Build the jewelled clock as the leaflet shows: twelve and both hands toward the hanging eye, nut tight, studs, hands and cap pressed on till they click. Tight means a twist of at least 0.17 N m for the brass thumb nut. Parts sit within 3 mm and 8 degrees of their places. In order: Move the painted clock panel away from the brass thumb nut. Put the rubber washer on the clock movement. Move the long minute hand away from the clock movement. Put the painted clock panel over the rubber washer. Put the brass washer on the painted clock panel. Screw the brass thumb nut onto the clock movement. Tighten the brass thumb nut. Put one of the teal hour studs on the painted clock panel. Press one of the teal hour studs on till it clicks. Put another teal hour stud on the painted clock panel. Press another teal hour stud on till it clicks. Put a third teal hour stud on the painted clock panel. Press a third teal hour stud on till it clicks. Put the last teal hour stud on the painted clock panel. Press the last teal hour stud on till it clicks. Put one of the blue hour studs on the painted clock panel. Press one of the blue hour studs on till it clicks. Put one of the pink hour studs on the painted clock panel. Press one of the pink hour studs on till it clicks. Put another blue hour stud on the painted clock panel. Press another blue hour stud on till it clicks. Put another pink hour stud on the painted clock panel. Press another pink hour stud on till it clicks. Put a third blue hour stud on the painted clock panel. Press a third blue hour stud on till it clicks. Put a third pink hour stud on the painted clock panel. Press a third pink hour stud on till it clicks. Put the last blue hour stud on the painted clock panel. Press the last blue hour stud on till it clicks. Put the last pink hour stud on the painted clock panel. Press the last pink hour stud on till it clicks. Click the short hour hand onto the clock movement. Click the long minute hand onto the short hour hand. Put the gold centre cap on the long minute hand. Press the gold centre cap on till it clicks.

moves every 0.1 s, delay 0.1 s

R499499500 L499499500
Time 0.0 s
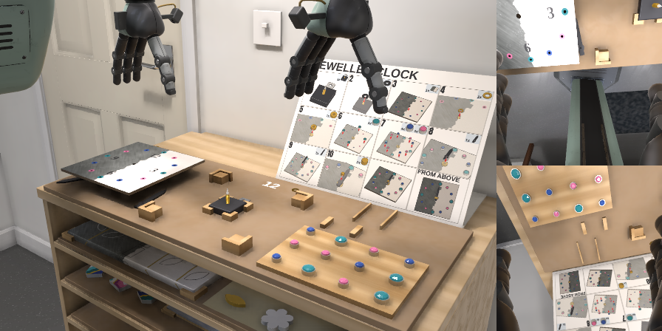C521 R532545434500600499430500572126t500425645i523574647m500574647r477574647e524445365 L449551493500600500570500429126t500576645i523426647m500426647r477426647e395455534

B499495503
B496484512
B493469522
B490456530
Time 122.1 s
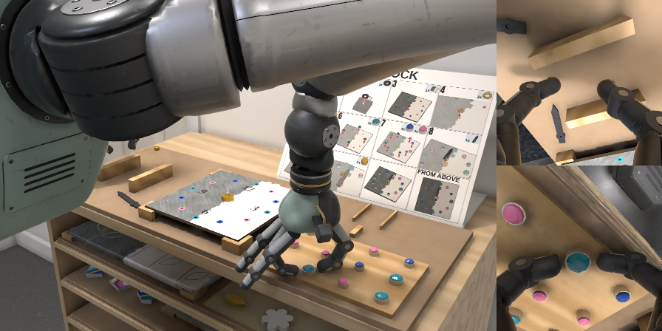C521 R521612417501600499402500480029t500476629i523602629m500522630r477602629e559505365 L424594522500600500587500549033t500526645i523399631m500475647r477398629e358494506

Rt500504501m500496501
hold
Rt500504500m500495500
Rt500504500m500495500
Rm500495500
Rt500503500m500501500
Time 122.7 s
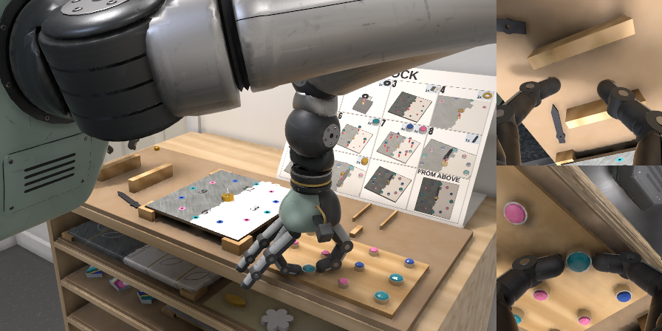C521 R521612417501600499402501480021t500479629i523602629m500518630r477602629e559504365 L424594522500600500587500549033t500526645i523399631m500475647r477398629e358494506

Rt500504500
Rt500500499m500498499
Rt500503498i500497503m500491497r500497503
R498497498t500506497i500494505m500486494r500494505
R499492498t500507497i500494505m500486494r500494505
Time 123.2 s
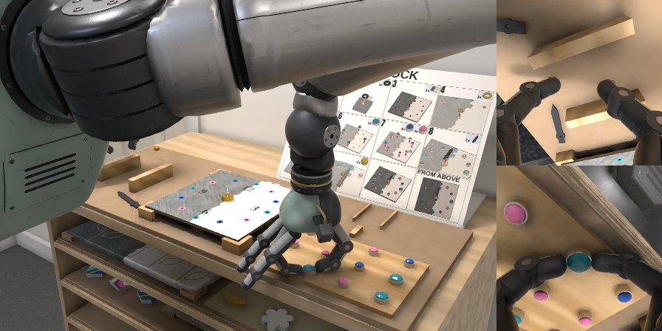C521 R521612417501600499402500480018t500480628i523601630m500515629r477601630e559504365 L424594522500600500587500549033t500526645i523399631m500475647r477398629e358494506

R500484499t500509496i500494505r500494505
R499478500i500494505r500494505
R497472506500504500500i500493505m500487494r500493505
R496469516500510500500i500493504m500487493r500493504e495481510
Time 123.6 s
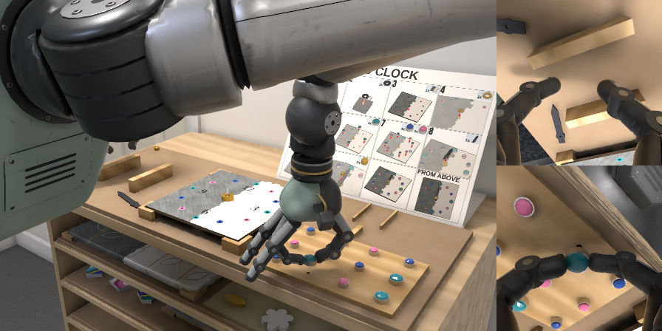C521 R521605417500600499402500480016t500481628i523594637m500515630r477594637e558500363 L424594522500600500587500549033t500526645i523399631m500475647r477398629e358494506

R492479533500520500500i500494504r500494504e492484532
R488492549500530500500i500493504r500493504e489492551
R486499557500534501500i500493504r500493504e486499557
R485500558500535501500i500496502r500496502e483503555
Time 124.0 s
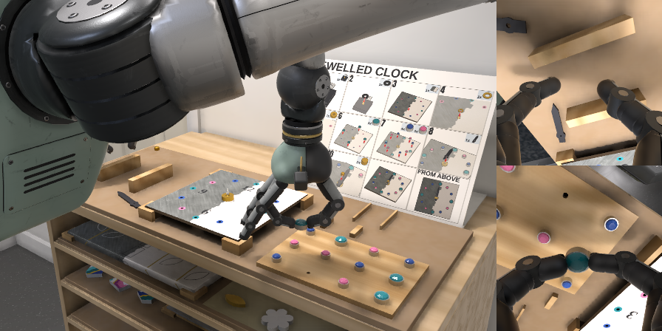C521 R518598431501600499400501509016t500481628i523587641m500515630r477587641e555496375 L424594522500600500587500549033t500526645i523399631m500475647r477398629e358494506

R485499559501537500500i500497501r500496502e479504554
R485499559501537499500i500497501
R486499559501537500500
R486500557501536500500i500497501r500498501e469506547
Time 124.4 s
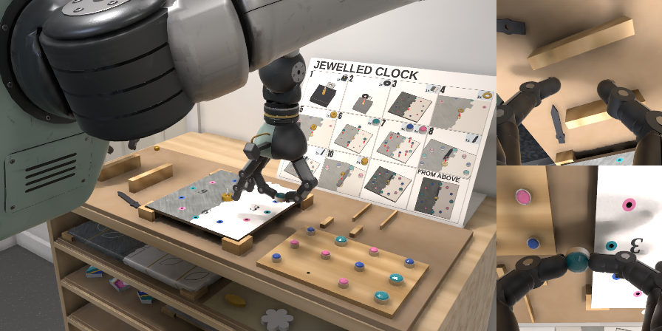C521 R510598460500600499424501565016t500481628i523580644m500515630r477581644e543498404 L424594522500600500587500549033t500526645i523399631m500475647r477398629e358494506

R486500558501536500500e462503548
R487499557501535500500e461508544
R488501553501534500500e460515541
R490505543501529500500e463514533
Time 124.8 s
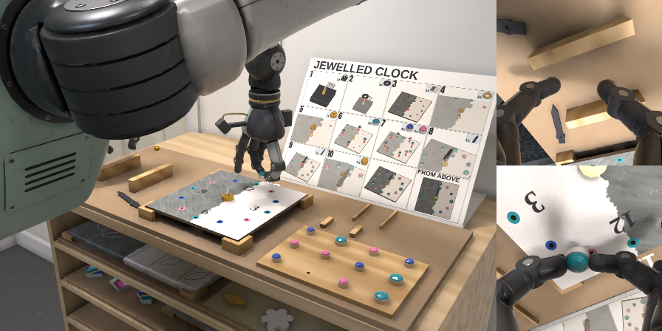C521 R504598486500600498468501595016t500481628i523578645m500515630r477579645e526501423 L424594522500600500587500549033t500526645i523399631m500475647r477398629e358494506

R494513527501518500500e472509522
R499519508
R501513500
hold
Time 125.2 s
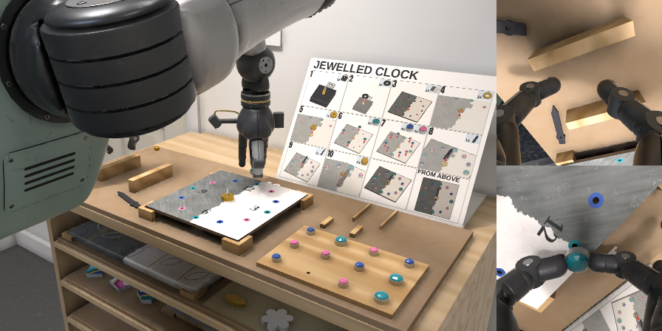C521 R501605496500600498490502600016t500481628i523578645m500515630r477579645e518505429 L424594522500600500587500549033t500526645i523399631m500475647r477398629e358494506

R501500498
hold
hold
hold
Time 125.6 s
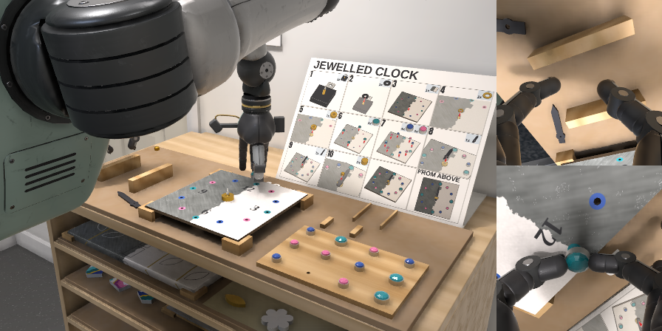C521 R502605496500600499490501599016t500481628i523578645m500515630r477579645e519505429 L424594522500600500587500549033t500526645i523399631m500475647r477398629e358494506

hold
R501499497
hold
hold
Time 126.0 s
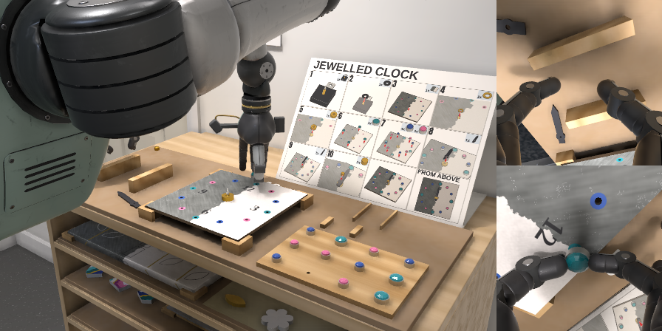C521 R502605496500600499490501599016t500481628i523578645m500515630r477579645e519505428 L424594522500600500587500549033t500526645i523399631m500475647r477398629e358494506

hold
R501503497
R501506496
R500507497
R500505498
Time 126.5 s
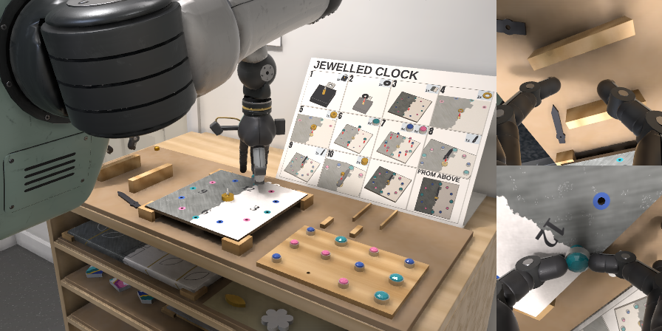C521 R502607495500600499490501599016t500481628i523578645m500515630r477579645e520506428 L424594522500600500587500549033t500526645i523399631m500475647r477398629e358494506

hold
hold
hold
R500499498501501500500t500504499m500493497
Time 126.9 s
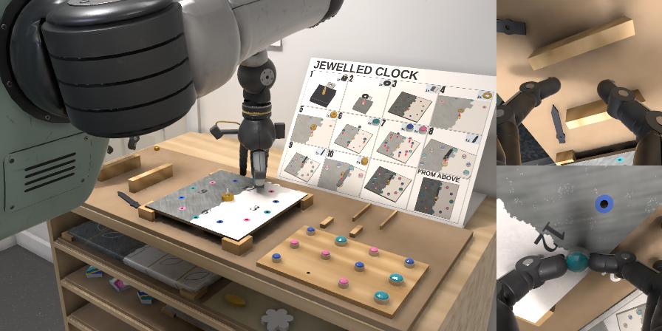C521 R502608495500600499490501599016t500481628i523578645m500515630r477579645e520507428 L424594522500600500587500549033t500526645i523399631m500475647r477398629e358494506

Rt500499500m500499500
Rm500501500
hold
Rt500499499m500500499
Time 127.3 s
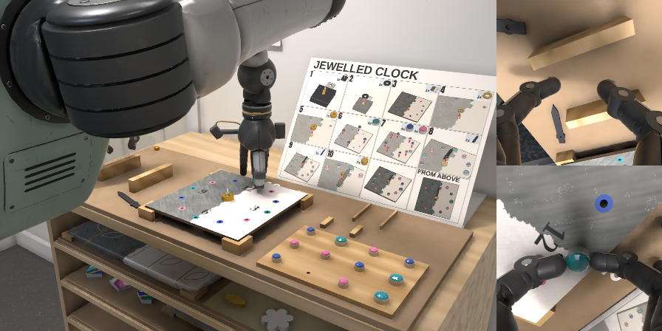C521 R502608495500600500491500600019t500480629i523578645m500516631r477579645e520507428 L424594522500600500587500549033t500526645i523399631m500475647r477398629e358494506

R500499499m500501500
R500493498t500495500i500502499m500505499r500502499
R500487499t500494501i500512494m500507500r500512493
R499487506t500496501i500517491m500505500r500514492
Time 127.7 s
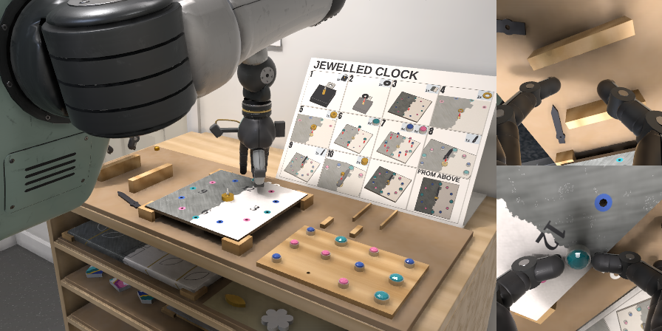C521 R502605495500600500491500600027t500476628i523581643m500521630r477583643e520506428 L424594522500600500587500549033t500526645i523399631m500475647r477398629e358494506

R498493512500499500500t500500501i500514492r500513491
R498500511t500501500i500512491r500512491
R499505507i500509493r500510492
R500507502i500507494
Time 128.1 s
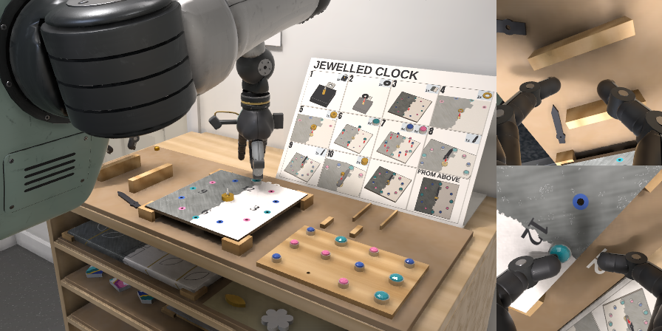C521 R501605500500600499490501599030t500475629i523599632m500523630r477599632e515507431 L424594522500600500587500549033t500526645i523399631m500475647r477398629e358494506

R501507499
R501510498t500500501
R501512499i500503497r500501499
R501512500t500499504
